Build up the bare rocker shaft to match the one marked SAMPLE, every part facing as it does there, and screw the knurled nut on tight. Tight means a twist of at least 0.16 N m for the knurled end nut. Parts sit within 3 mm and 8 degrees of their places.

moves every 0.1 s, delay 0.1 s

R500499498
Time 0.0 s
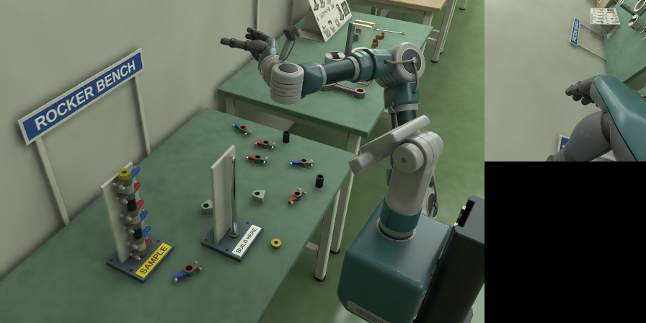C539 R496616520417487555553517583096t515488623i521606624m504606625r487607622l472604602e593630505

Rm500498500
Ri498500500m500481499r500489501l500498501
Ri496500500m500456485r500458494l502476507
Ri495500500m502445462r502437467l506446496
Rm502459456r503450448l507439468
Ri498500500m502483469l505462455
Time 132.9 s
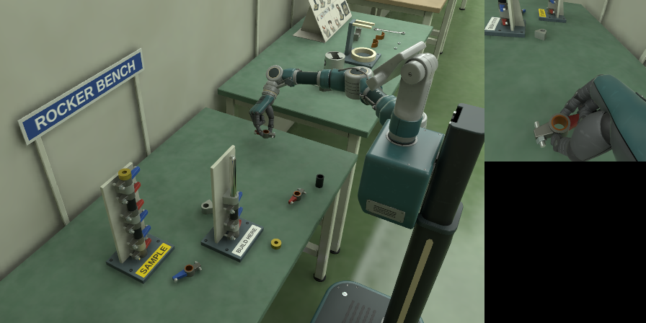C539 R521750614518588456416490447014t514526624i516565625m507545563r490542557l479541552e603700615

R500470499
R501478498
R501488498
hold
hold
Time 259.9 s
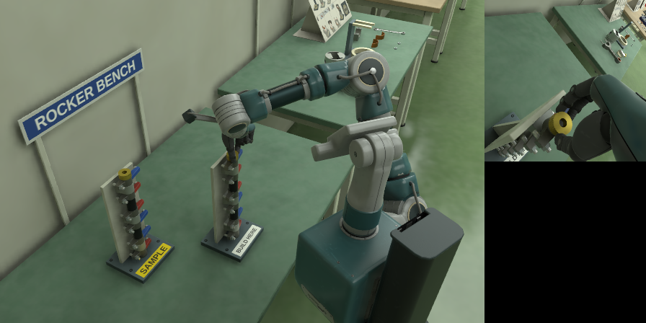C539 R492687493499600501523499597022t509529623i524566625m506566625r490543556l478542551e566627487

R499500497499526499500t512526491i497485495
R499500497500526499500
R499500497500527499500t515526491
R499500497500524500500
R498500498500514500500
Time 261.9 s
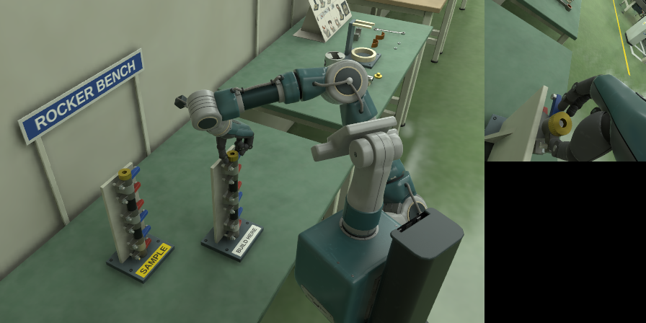C539 R492687493500600500567499574038t514520624i524574625m506574625r490540566l478539559e556629483

hold
hold
R500499499500484500500t501500500
R500499499500468500500t501505500i500498500m500498500l500501499
R502499499500458501500t501501500i500499500m500499500l500501500
R501499499500456501500t500504500i500498500m500498500
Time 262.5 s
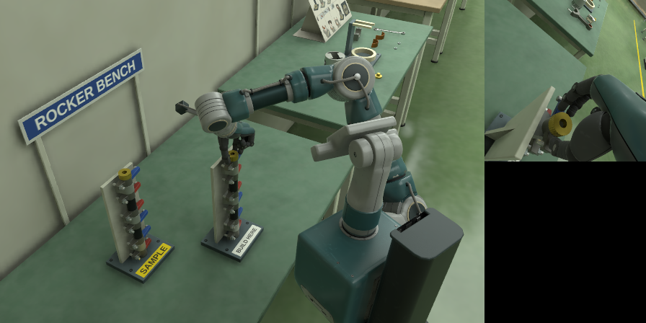C539 R492687493500600500535500594035t515523624i524572625m506572625r490540566l479539559e563628487

R500499500500457500500t500501500l500500501
R499500500500462500500t500503500e529506522
R500500499500477500500t501512497i500494499m500494498r500500498l500500498
Rt500499500i500496500m500496500r500500501l500499500
R499499498500499500500i500492501m500492501r500500501
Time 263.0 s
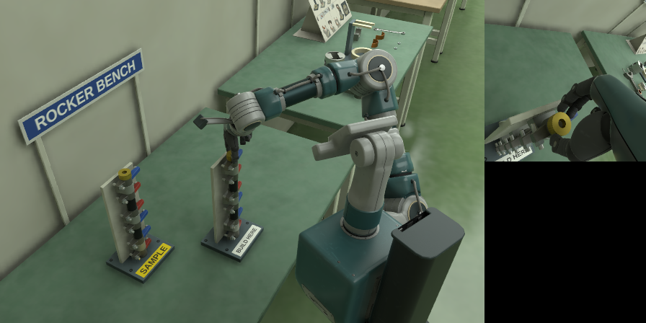C539 R492687494500600501483499598027t516526624i524569625m506567624r490540565l479539559e574630495

Rt499498501i500501501m500493502l500500501
Rt500512498i499497499m500498499r500500499l500501499
Rt502522494i499493497m500495496r500500497l501500497
Rt502524493i499491497m500494495l501500497
R500500499500502500500t501517495i499492498r500500497
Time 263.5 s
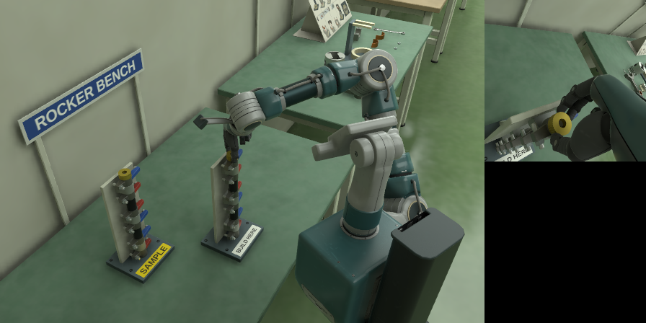C539 R492687494500600500483500598024t516527624i524567625m506566624r490540564l479539557e575630495

R500500499500510500500t501519495i499489497m500490497r500500497l501501497
R500500498500519500500
R499500497501524500500m499491497r500500497l500500498
R500500496501525500500t504521494m499490496r500500497l500500498
R500500496500525499500t507523493i497488497m499488495l500500498
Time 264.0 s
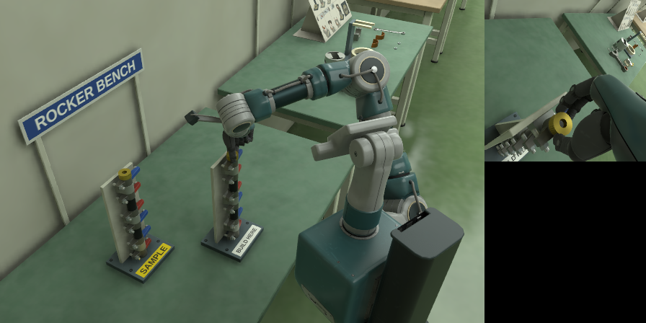C539 R492687493499600501514499599023t510529623i525566625m506567625r491540560l479540554e567628490

R500500497500525499500t510525491i497487496m500485494r499501498l500501498e480499486
R499500497500526500500t511526491i497485495r499501498
R498500498500526500500i497484495l500501499
R498500498500525500500t513525491r500501499l500501499
R498500498500524500500
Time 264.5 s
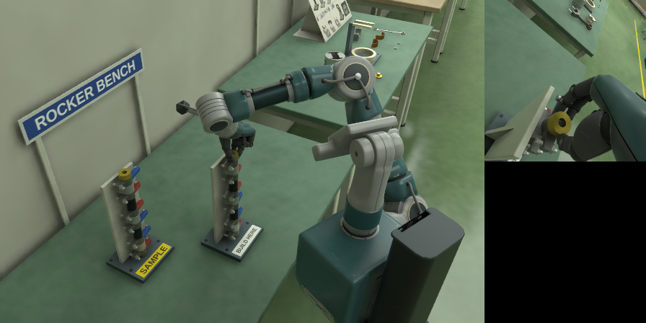C539 R492687493500600501556499583020t506531623i525566625m507565625r490541557l478541551e558629485

R498500497500516500500t518525491i496485495r500502499
Rt513519494i497488496m499491496r500501499
Rt505505499i499496499m500498499r500499500
Rt499498500i501500500m500502500
Rt500497500i500501500m501503500
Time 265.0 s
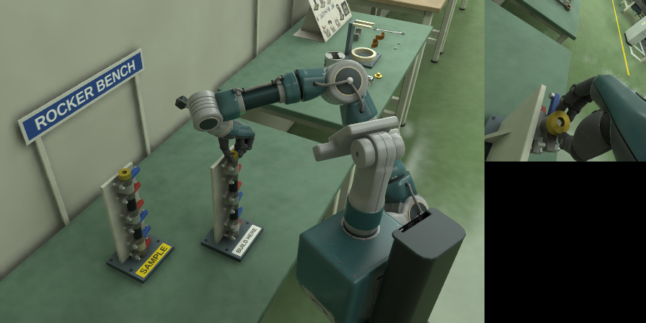C539 R492687493501600501567499574019t506532622i525568625m507564624r490541557l478541551e555629484

Rt501497500i500501500m501502500
Rt501497500i500501499m501502500
Rt502493501i500504500m500505501r500500502l500499501
Rt505492502i499506500m500507501r500500504
Rt506494501i498504500m499507500r500499503l500498505
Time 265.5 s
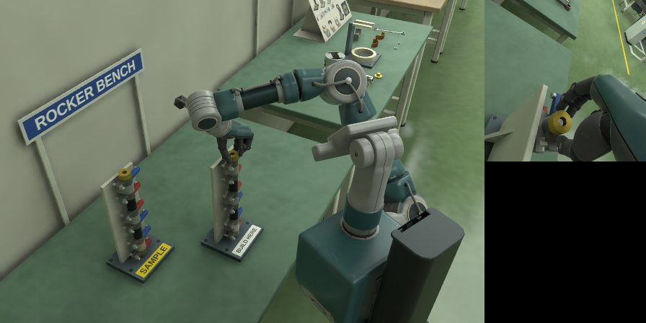C539 R491687493500600501567499574034t508524623i525573625m507572625r490541558l478541552e555630484

Rt506497501i499500500m499503500r500499506
Rm499499500
R501500500i500499500r500500504l501500502
R502500501l501500502
R502500501t501500500r500500502
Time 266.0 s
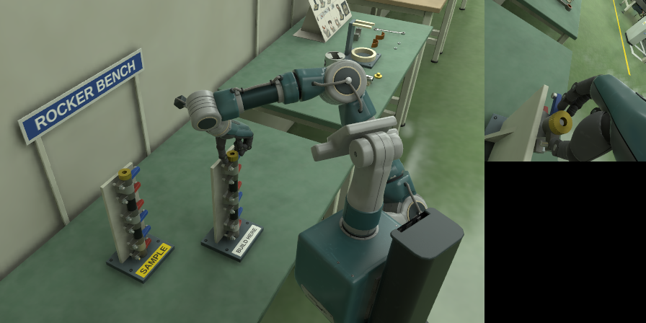C539 R492687493500600501567499574038t514521624i524573625m506573625r490540565l479539557e555629484

Rl500500502
Rl500500502
hold
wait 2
R501492498t500494500i500505500m500506500e502494491
R503483498t500491500i500508500m500509500e506490488
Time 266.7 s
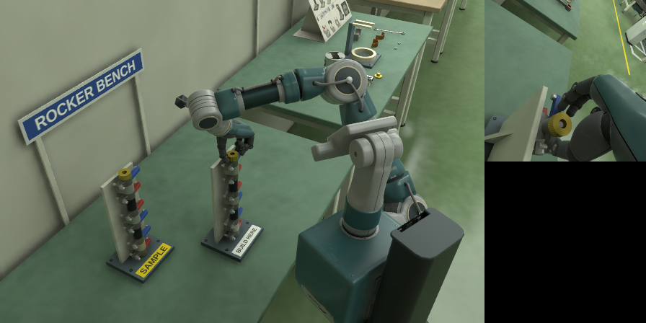C539 R492687493500600500567499574038t515521624i524574625m506573625r490540566l479539560e556629483

R510478495501497502500
R517480494502493503500
R521484494504488505500
R520489494505486506500
R519491494505485507500
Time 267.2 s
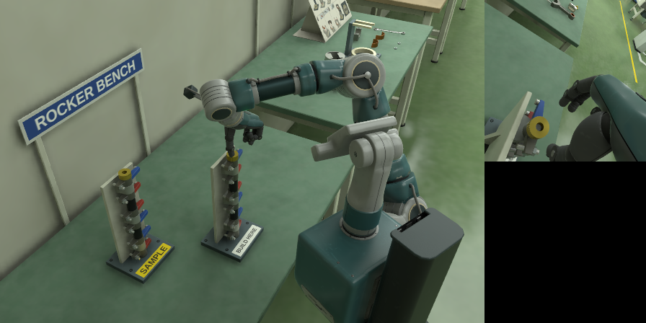C539 R499677492495600504557500582054t515512624i524581625m506582625r490540566l479539560e570622482

R519492494504484508500
R520493494503484508500
R521493494503484508500
R520494494503484508500e543502508
R520495494502484508500e543506510
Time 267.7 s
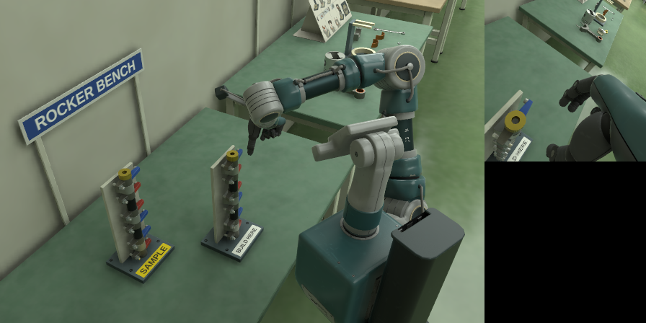C539 R509673489478597507531500595055t515512624i524581625m506582625r490540566l479539560e592621486

R520494494502484508500e541514517
R520495494501485509500e541520521
R520495495500485509500e539525523
R520495495500485508500e536528524
R518495495500489506500e529524517
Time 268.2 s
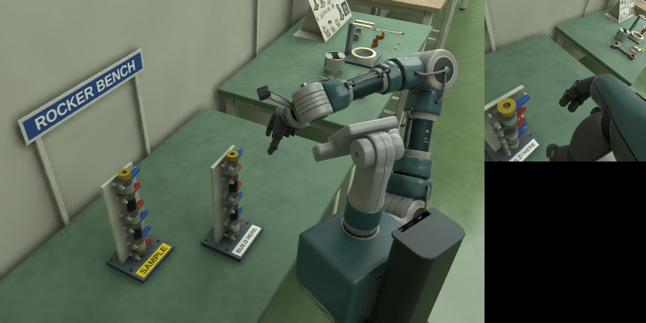C539 R519671487462592501503500600055t515512624i524581625m506582625r490540566l479539560e613631496

R515496495500494503500
R508498495500497501500
R502499497
hold
hold
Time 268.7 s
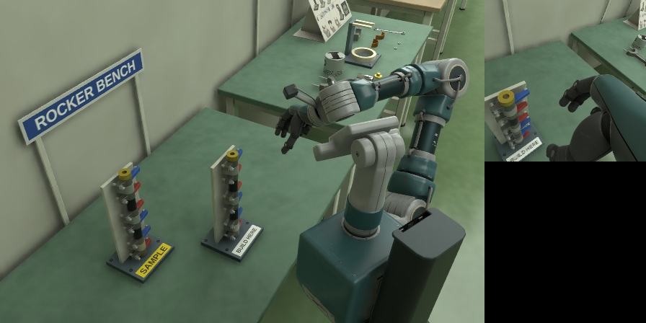C539 R524669485458591497494500600055t515512624i524581625m506582625r490540566l479539560e618635498

hold
hold
hold
hold
hold
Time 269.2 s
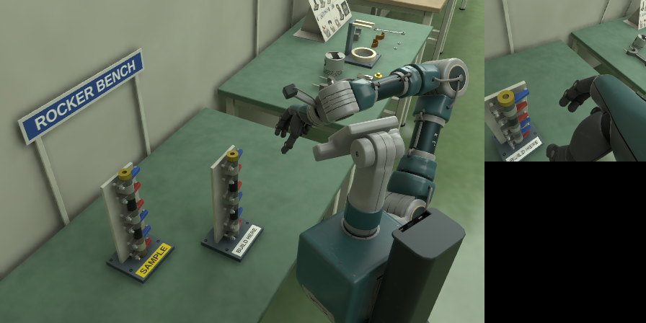C539 R524669485458591497495500600055t515512624i524581625m506582625r490540566l479539560e618635498

hold
hold
hold
hold
hold
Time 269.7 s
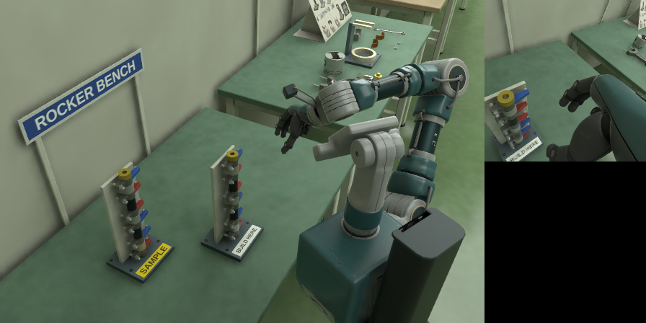C539 R524669485458591497495500600055t515512624i524581625m506582625r490540566l479539560e618635498

done
